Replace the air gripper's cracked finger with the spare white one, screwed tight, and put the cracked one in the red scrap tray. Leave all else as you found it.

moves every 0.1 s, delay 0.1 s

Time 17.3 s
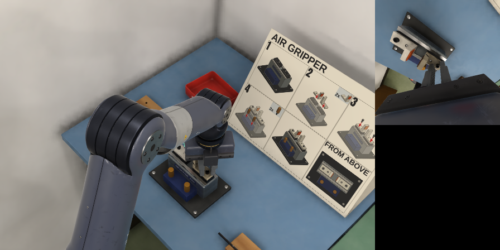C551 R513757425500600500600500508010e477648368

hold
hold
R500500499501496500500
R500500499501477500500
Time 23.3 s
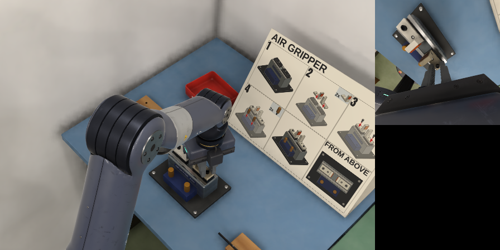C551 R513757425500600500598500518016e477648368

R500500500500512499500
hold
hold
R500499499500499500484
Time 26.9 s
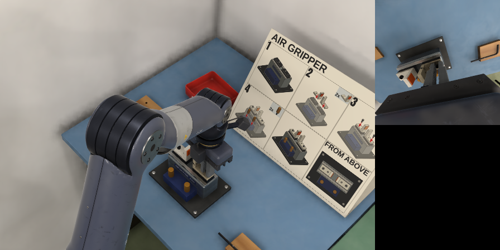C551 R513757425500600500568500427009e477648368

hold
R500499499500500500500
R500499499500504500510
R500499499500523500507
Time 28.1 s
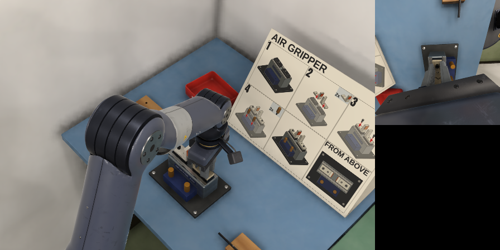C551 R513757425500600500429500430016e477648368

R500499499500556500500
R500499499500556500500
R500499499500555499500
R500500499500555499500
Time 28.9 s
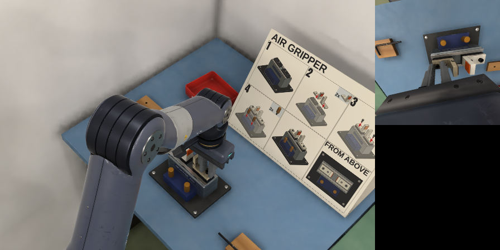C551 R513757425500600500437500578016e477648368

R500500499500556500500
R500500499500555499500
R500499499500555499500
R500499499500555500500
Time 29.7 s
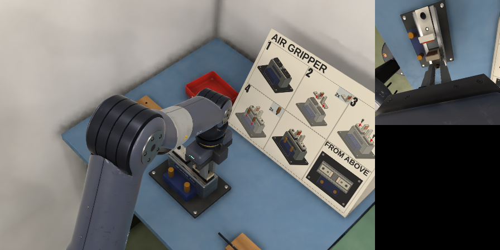C551 R513757425500600500584500555016e477648368

R500500499500552499500
R500499499500532500500
R500499500500511500500
hold
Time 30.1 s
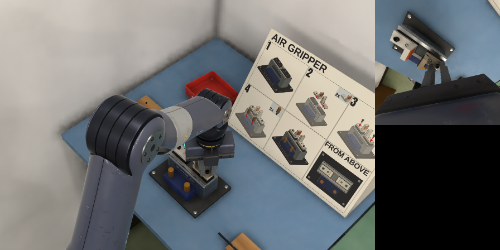C551 R513757425500600500600500508016e477648368

R499500499500500500500
R500500499500500500484
hold
hold
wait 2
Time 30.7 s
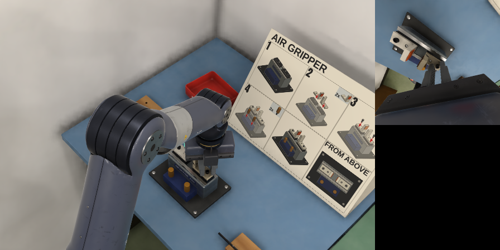C551 R513757425500600500600500508015e477648368

hold
R500499499501496500500
R500499499501477500500
R500499499500456500500
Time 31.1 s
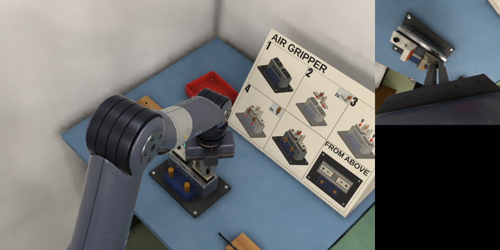C551 R513757425500600500599500510008e477648368

R500499499500446500500
R500499499500445501500
R500499499500445501500
R500499499500444500500
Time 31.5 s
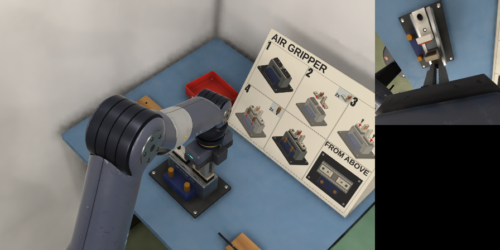C551 R513757425500600500568500574008e477648368

R500499499500445500500
R500499499500444501500
R500499499500445501500
R500499499500445500500
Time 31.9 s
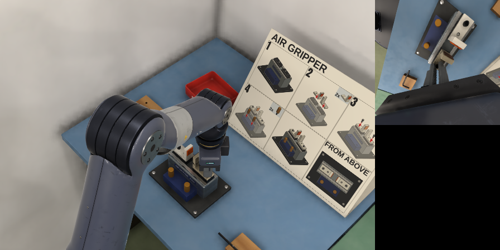C551 R513757425499600500480500598008e477648368

R500499499500444500500
R500499499500444500500
R500499499500445500500
R500499499500445500500
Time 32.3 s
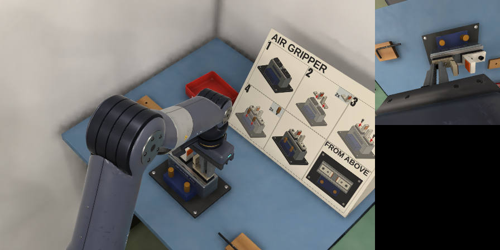C551 R513757425500600500420500560008e477648368

R500499499500445500500
R500499499500445500500
R500499499500445501500
R500499499500444501500
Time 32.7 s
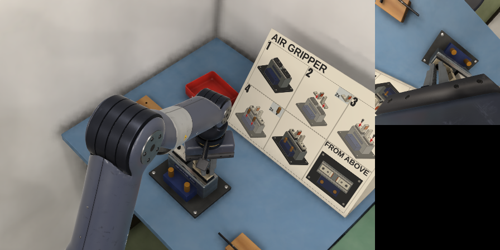C551 R513757425500600500402500481008e477648368

R500499499500444500500
R500499499500444500500
R500499499500445500500
R500499499500445500500
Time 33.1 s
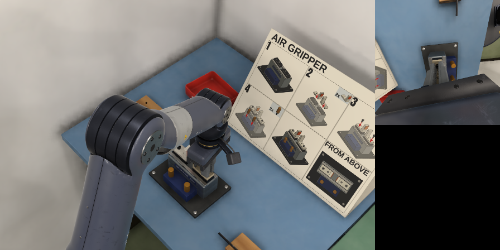C551 R513757425500600500449500414008e477648368

R500499499500444500500
R500499499500444501500
R500499499500445501500
R500499499500448500500
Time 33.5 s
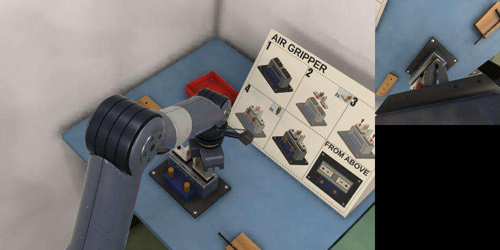C551 R513757425500600500539500408008e477648368

R500499499500468500500
hold
R500499499500498500500
hold
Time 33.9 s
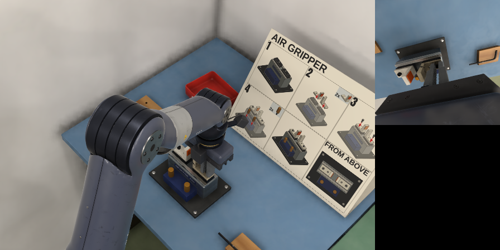C551 R513757425500600500571500429008e477648368

hold
R500500499500523500510
R500500499500547500507
R500500499500555499500
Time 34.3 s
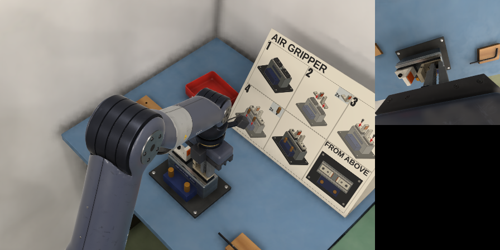C551 R513757425500600500561500421010e477648368

R500499499500555499500
R500499499500555500500
R500500499500555500500
R500500499500556499500
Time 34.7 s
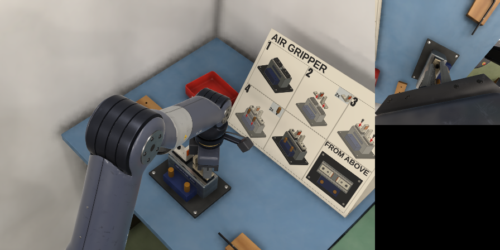C551 R513757425500600500483500401015e477648368

R500499499500556499500
R500499499500555499500
R500500499500555500500
R500500500500555500500
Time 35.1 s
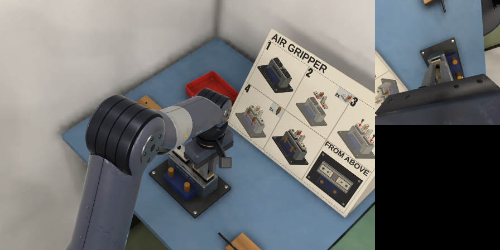C551 R513757425500600500410500456015e477648368

R500499499500556500500
R499499499500556499500
R500499499500555499500
R500500500500556500500
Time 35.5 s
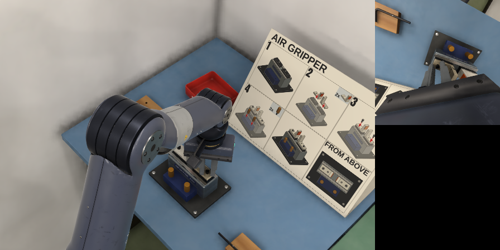C551 R513757425500600500404500526015e477648368

R500500499500555500500
R500499499500555499500
R500499499500556499500
R500499499501556499500
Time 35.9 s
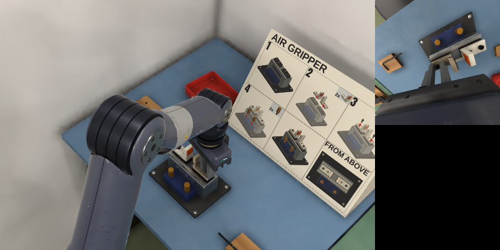C551 R513757425500600499454500589015e477648368

R500500499501555500500
R500499499500556500500
R500499499500555500500
R499500500500555499500
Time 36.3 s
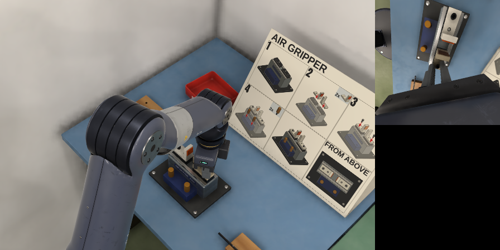C551 R513757425500600500545500589015e477648368

R500500499500552499500
R500499499500533500500
R500499499500512500500
hold
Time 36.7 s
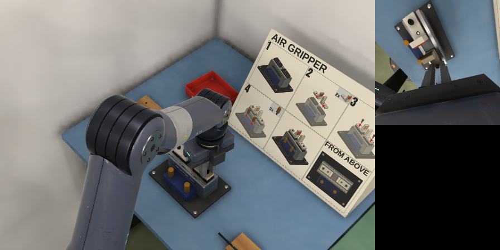C551 R513757425500600500588500548015e477648368

hold
R500499499500500500485
hold
hold
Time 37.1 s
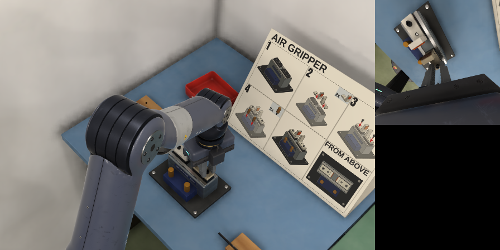C551 R513757425500600500588500547011e477648368

hold
R500500499500496500500
R500500499500477500500
R500500499500456501500
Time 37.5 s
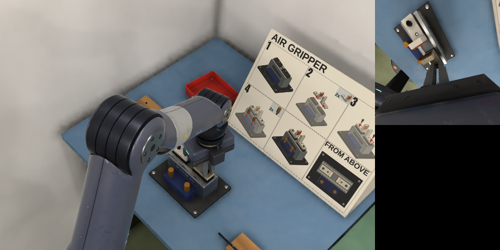C551 R513757425500600500585500553009e477648368

R500500499500446501500
R500500499500444501500
R500500499500444501500
R500500499500444501500
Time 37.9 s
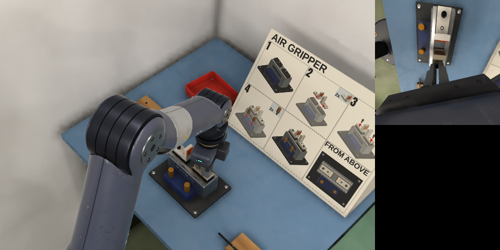C551 R513757425500600500532500595009e477648368

R500500499500445500500
R500499499500445500500
R500499499500445501500
R500500499500445501500
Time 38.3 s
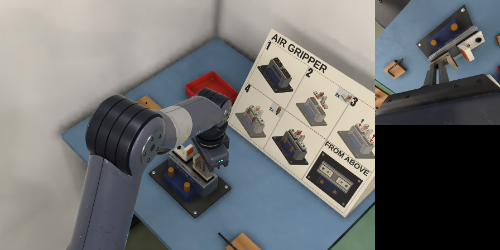C551 R513757425500600500451500587009e477648368

R500499499500444501500
R500499499500444500500
R500499499500444500500
R500499499500444501500
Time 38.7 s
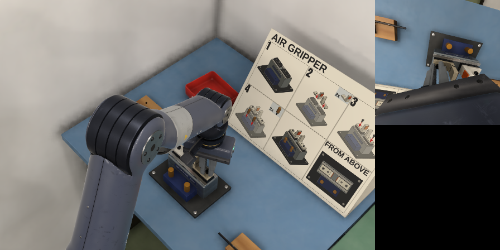C551 R513757425500600500403500522009e477648368

R500499499500444501500
R500499499500445500500
R500498499500445500500
R500498499500445501500
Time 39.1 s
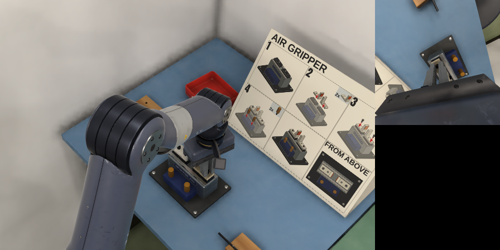C551 R513757425500600500418500443009e477648368

R500498499500444501500
R500499499501445500500
R500499499501444500500
R500499499500445500500
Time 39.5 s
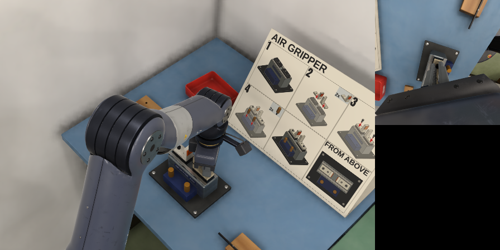C551 R513757425500600500488500401009e477648367

R500499499500444500500
R500499499500448501500
R500499499500467501500
R500499500500488500500
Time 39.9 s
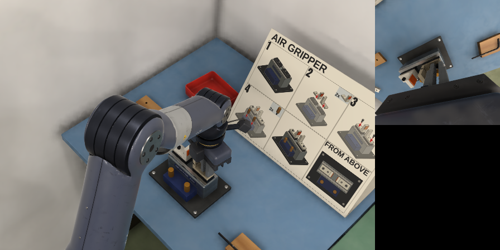C551 R513756425500600500568500427009e477648367

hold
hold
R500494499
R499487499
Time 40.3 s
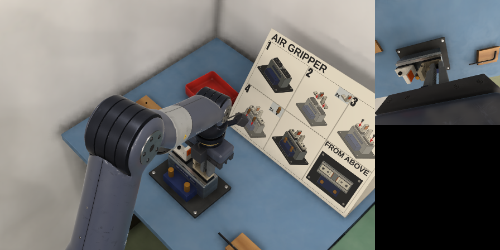C551 R513756425500600500571500430009e477648367

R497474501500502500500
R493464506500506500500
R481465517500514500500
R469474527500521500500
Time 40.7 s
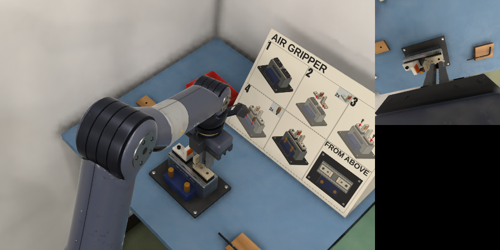C551 R512746427500600500568500427009e474645364

R462483534500526500500
R459490536500528500500
R457495538500530500500
R456499538501531500500
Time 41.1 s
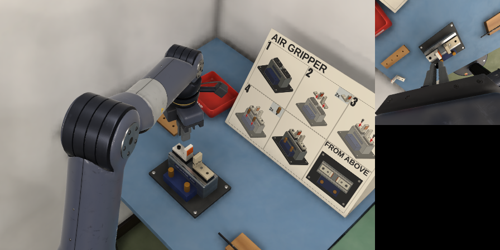C551 R496738440501600500538499407009e468646368

R458504537501530500500
R458509537501529500500
R459515536500529500500
R459519535500529500500
